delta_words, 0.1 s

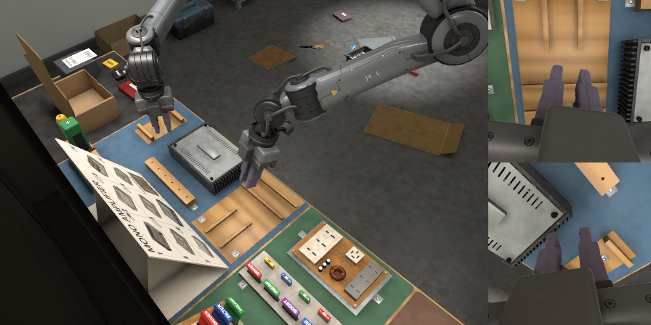R -285 743 809, 0 100 1, -99 0 -15, 22. L -37 736 594, -30 94 -17, -50 0 86, 17. Base. Camera 868, -5 75 66, 100 7 0

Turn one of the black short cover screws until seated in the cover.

R right 18 down 33 near 4 tipnear 1 cw 6 L right 0 tipaway 0 B500500500
